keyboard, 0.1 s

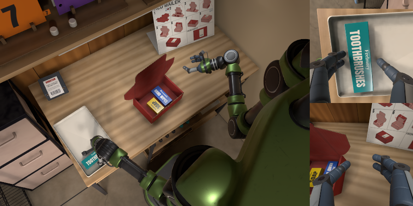R 274 1098 754, -58 64 50, 65 0 76, 52, tips 0 -35 146, 12 34 147, -12 35 147. L -196 1253 285, -18 98 -13, -52 2 86, 75, tips 0 46 145, 12 -44 146, -12 -48 146. Base. Camera 2094, 7 90 42, 100 -8 0

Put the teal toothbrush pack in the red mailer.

L> x18 thumb 0 -3 0 index 0 3 0
